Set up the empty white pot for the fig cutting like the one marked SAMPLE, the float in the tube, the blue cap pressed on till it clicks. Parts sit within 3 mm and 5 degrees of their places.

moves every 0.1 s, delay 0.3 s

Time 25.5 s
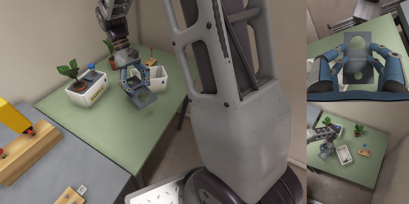C548 R485595358531587463423500437056t518464647i518536647m482530648r482470648e507484317

R507495510501519500500
R507496511501519500500
R507495511502520501500
R507495512502520500500
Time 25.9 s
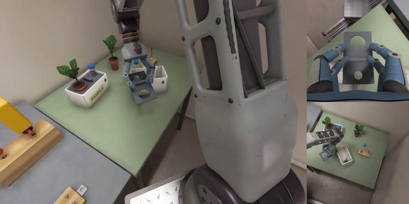C548 R488592362517589457407501464056t518464647i518536647m482530648r482470648e512483319

R507496512502520500500
R507497512501520500500
R507496512501520500500
R506496513502519500500
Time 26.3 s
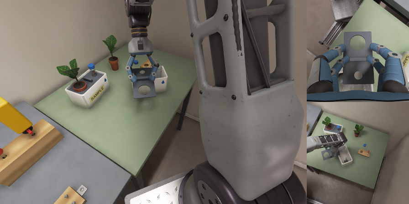C548 R490591366506590456401500488056t518464647i518536647m482530648r482470648e517483320

R506496513502519500500
R507497513502520500500
R506498514501520499500
R506498514502520499500
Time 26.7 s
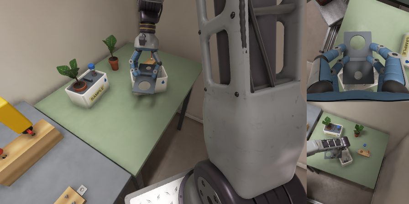C548 R493589372492591458402501519056t518464647i518536647m482530648r482470648e522483321

R505499514501520499500
R506498515502520499500
R505499516501519499500
R506498516502519499500
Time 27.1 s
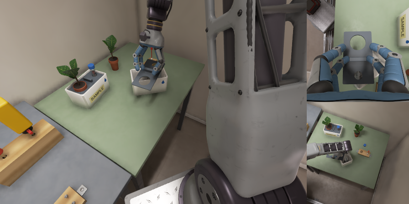C548 R495588378482592464411501546056t518464647i518536647m482530648r482470648e526482321

R506499516501520499500
R505499516501520499500
R505500517501520499500
R505500517501520499500
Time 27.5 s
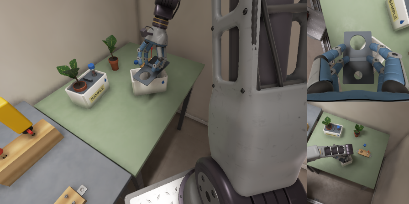C548 R497588384474592472427501569056t518464647i518536647m482530648r482470648e529482321

R505500517501520499500
R505501517501519498500
R505501516501518498500
R504500513501515499500
